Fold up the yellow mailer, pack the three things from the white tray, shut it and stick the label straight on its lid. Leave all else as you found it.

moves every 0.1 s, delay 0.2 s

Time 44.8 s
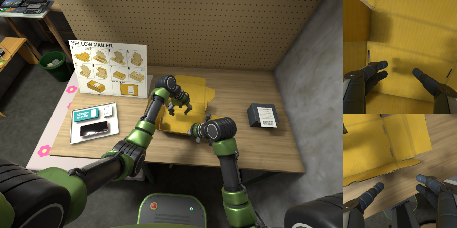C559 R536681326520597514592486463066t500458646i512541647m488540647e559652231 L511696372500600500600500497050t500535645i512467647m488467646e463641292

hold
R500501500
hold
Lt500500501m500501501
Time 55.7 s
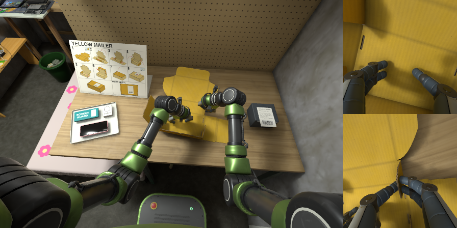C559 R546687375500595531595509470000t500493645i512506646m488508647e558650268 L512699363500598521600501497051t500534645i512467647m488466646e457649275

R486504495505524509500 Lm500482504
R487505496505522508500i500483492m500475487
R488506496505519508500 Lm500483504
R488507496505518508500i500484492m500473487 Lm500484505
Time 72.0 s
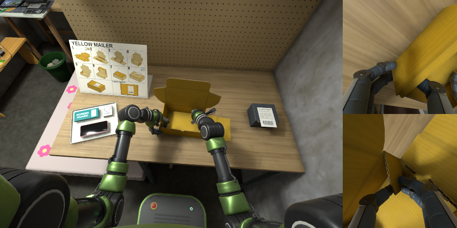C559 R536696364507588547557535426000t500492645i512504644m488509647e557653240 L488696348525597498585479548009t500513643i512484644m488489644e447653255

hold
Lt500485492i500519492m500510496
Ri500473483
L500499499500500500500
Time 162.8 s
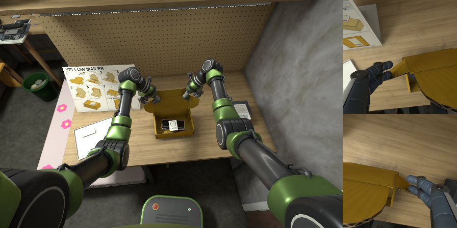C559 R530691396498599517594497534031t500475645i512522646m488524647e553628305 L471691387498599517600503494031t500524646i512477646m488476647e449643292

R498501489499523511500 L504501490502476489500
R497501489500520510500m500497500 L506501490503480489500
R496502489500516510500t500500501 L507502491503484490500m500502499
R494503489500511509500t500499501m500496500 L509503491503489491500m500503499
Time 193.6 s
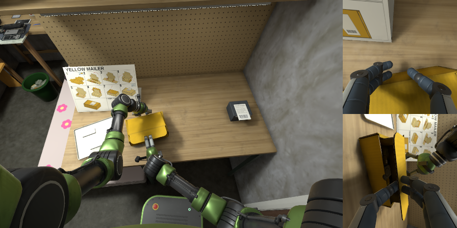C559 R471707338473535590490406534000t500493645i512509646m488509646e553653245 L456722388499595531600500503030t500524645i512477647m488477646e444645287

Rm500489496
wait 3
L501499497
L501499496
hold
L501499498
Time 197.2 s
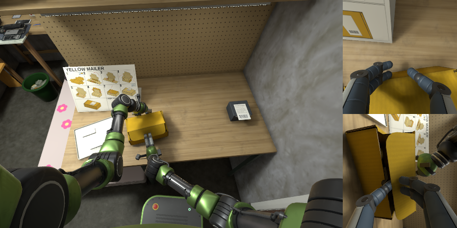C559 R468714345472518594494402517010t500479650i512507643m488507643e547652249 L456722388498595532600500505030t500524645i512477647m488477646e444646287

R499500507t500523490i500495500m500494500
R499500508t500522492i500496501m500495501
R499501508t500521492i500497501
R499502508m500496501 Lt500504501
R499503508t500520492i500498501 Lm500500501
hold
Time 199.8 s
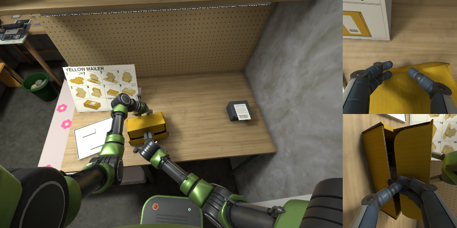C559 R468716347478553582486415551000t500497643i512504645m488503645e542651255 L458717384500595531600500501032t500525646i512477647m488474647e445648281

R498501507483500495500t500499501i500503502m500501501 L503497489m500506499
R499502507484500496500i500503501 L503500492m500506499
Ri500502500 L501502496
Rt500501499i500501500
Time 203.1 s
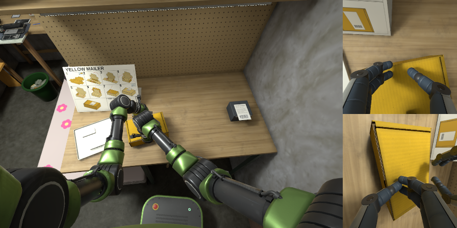C559 R467717352487587548477450584000t500496645i512505646m488504646e527641275 L457712380499595530600500501029t500524646i512477647m488479648e446649275

hold
Rt500504499i500497499m500496498
Rt500508496i500493497m500492496
Rt500510495i500491496m500491495
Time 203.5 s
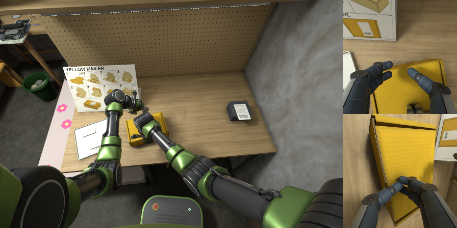C559 R467720353487587548477450583000t500497644i512505646m488505646e525640278 L453707382499595531600500502030t500524646i512477647m488477647e444648279

Rt500505497i500495498m500494497
Rt500500501i500499500m500499500 Lt500501500i500499500m500499500
R508493498501501501500t500496501i500502500m500502500 L502492498500498500500t500505500i500495500m500495500
R518483498503501501500t500489502i500508501m500508501 L503482496498496500500
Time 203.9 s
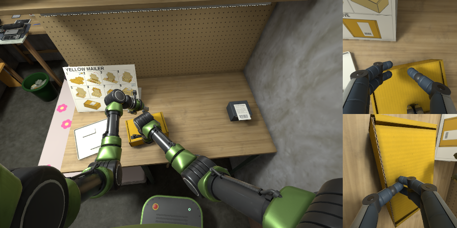C559 R467720353487587548477450583000t500498643i512505646m488504646e525640278 L453707382499595530600500502030t500524646i512477647m488477647e444648279

R537478498507502502500t500483501i500513501m500514501 L506476493495490499500
R557478499511502503500t500484501i500513501m500514501 L509475489492483499500
R572484499514503503500t500490500m500509500 L509480488491481499500
R579488501516504503500t500496500 L509487489491482499500
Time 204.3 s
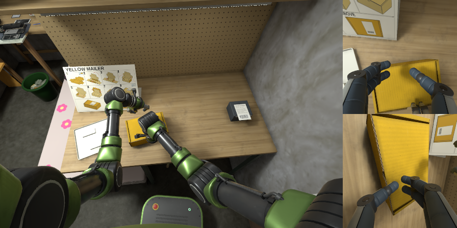C559 R475715352486584552479446581010t500486645i512513646m488513647e531644273 L455702381498596527600499509039t500529646i512472647m488472647e445648278

R580493502517505503500 L506493492494488499500
R580496503517505503500
R580499503517506503500
R580501503517506502500
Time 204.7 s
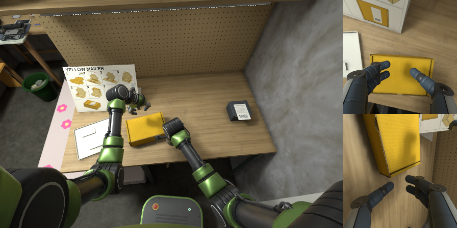C559 R504711354485571569486430570023t500479645i512520647m488519647e551652252 L456698378495598517596500528040t500529646i512472647m488472647e445649277

R580502503517507502500
R580503504517507502500 L500499499500500500500
R579504504517507502500
R579505504517507501500
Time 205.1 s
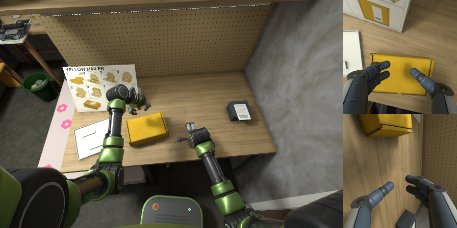C559 R528711356488558581492419557023t500479645i512520647m488520647e557653241 L457698377495598517596500529040t500529646i512472647m488472647e446649277

R579506504517507500500
R579506504517508500500
R580507505517508500500 L500500499
R580507505517508500500
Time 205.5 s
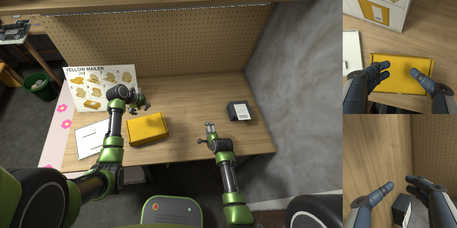C559 R556713359493541591498409541023t500479645i512520647m488520647e557652232 L456698378495598517596500529040t500529646i512472647m488472647e446649277

R580507505517508499500
R580508505517508499500
R578508505517508499500
R575508505516508499500
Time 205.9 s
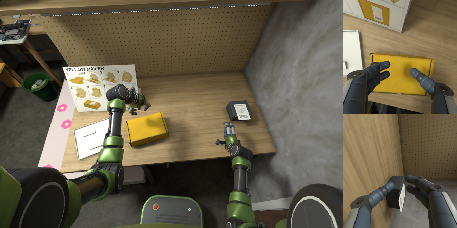C559 R586715361502519598501402519023t500479645i512520647m488520647e555653237 L457698378495598517596500529040t500529646i512472647m488472647e446649277

R564507504513507499500
R550505503510506499500
R531503501 L500499499
R515501500
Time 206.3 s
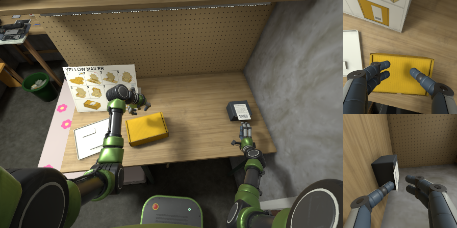C559 R609717363509502600501400502023t500479645i512520647m488520647e561653248 L456698377495598517596500529040t500529646i512472647m488472647e445649277

R505500499501501499500
hold
hold
hold
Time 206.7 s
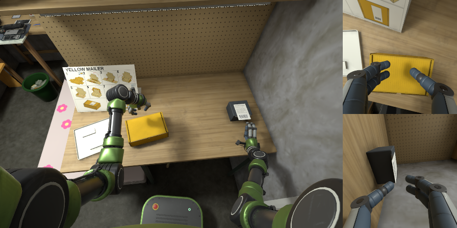C559 R613718363511500599500400500023t500479645i512520647m488520647e563652250 L457698378495598517596500529040t500529646i512472647m488472647e445649277

hold
hold
R498498499 L499500499
L498500499
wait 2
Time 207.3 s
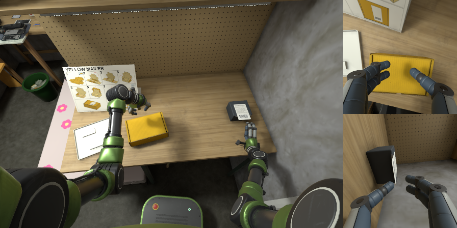C559 R613718363511500599500400500023t500479645i512520647m488520647e563652250 L456698378495598517596500529040t500529646i512472647m488472647e445649277

hold
R498506514
R497511527
R497510535
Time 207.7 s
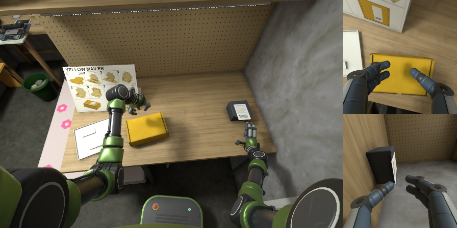C559 R613718364511500599500400500023t500479645i512520647m488520647e563652250 L456698378495598517596500529040t500529646i512472647m488472647e445649277

R497507532
R497503525
R497501517
R498500509
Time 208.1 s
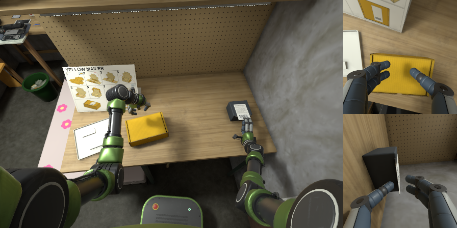C559 R611721375511499599500400499023t500479645i512520647m488520647e569650260 L456698377495598517596500529040t500529646i512472647m488472647e445649277

hold
hold
hold
Rt500504500i500495500m500496500
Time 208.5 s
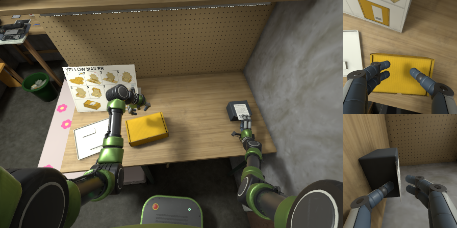C559 R611722378511500599500400500023t500479645i512520647m488520647e571649265 L456698377495598517596500529040t500529646i512472647m488472647e445649277

Rm500495500
Rt500504500i500495500m500495500
Rt500504500i500494500m500495500
Rt500504500i500495500m500495500
Rt500504500i500494500m500495500
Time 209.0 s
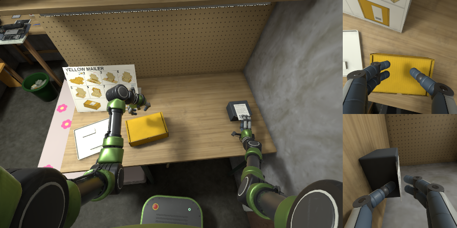C559 R611722378511500599500400500015t500483645i512515647m488516647e571649265 L456698377495598517596500529040t500529646i512472647m488472647e445649277

Rt500504500i500494500m500495500
Rt500504500i500494500m500495500
Rt500504500i500495500m500495500
Rt500505500m500495500
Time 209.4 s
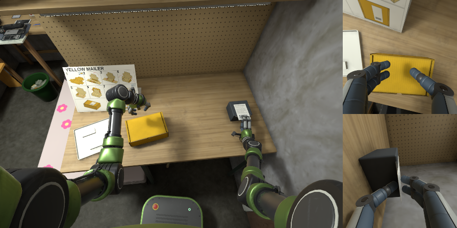C559 R611722378511500599500400500004t500488645i512508647m488509647e571649265 L456698377495598517596500529040t500529646i512472647m488472647e445649277

Rt500505500i500499499
Rt500503499i500495498m500497499
Rt500509495i500490495m500492495
Rt500515491i500484493m500486493
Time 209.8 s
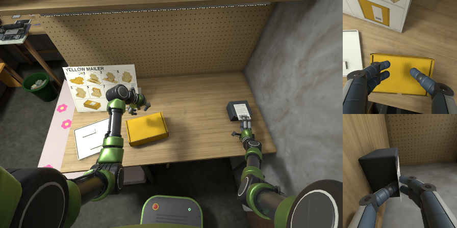C559 R611722378511500599500400500000t500492646i512507647m488506647e571649265 L456698377495598517596500529040t500529646i512472647m488472647e445649277

Rt500517490i500484492m500485492
hold
Rm500486493
hold
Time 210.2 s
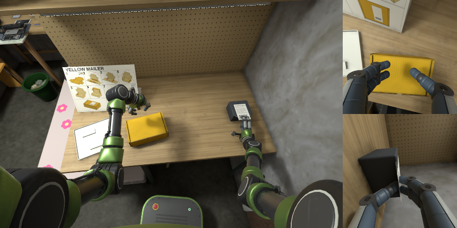C559 R611721378511500599500400500000t500493644i512505647m488505646e571649265 L456698377495598517596500529040t500529646i512472647m488472647e445649277

R500499498
R500497496
R500495494
R500492491
R500488488
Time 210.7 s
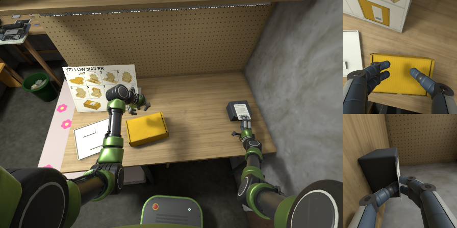C559 R611721378511500599500400500000t500493644i512505647m488505646e571649265 L456698377495598517596500529040t500529646i512472647m488472647e445649277

R498479487500499500500
R491471486
R475465483499497500500
R457462480499496500500
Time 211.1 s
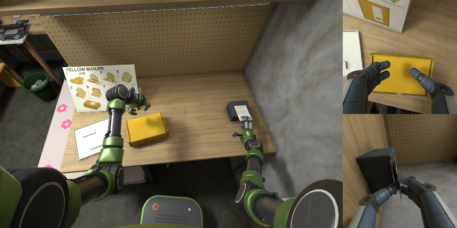C559 R611716375510500599500400500000t500493644i512505647m488505646e566651256 L456698377495598517596500529040t500529646i512472647m488472647e445649277

R441466479498495500500
R433472480498495499500
R428479482498495499500
R426484484499495499500
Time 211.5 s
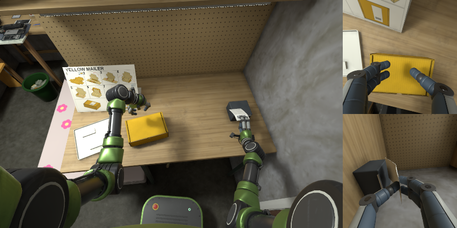C559 R599706369507502600500400502000t500493644i512505647m488505646e558653243 L456698377495598517596500529040t500529646i512472647m488472647e445649277

R425488486499495500500
R425491487499495500500
R425493487498495500500
R425495487498495500500
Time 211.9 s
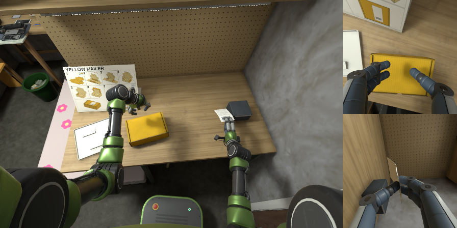C559 R570700363501506600499400506000t500493644i512505647m488505646e555652227 L456698378495598517596500529040t500529646i512472647m488472647e446649277

R425496488498495500500
R424498489498494500500
R424499489498494499500 L500499499
R423499490497495499500
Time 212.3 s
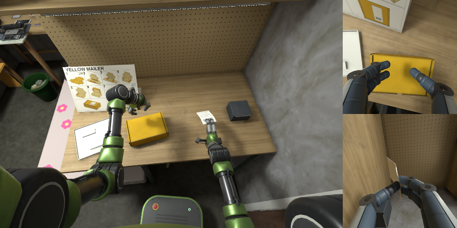C559 R544698359496508600498400508000t500493644i512505647m488505646e561651224 L456698378495598517596500529040t500529646i512472647m488472647e446649277

R423499490497496499500
R423500491497496500500
R423501491497497500500
R423502492497497500500
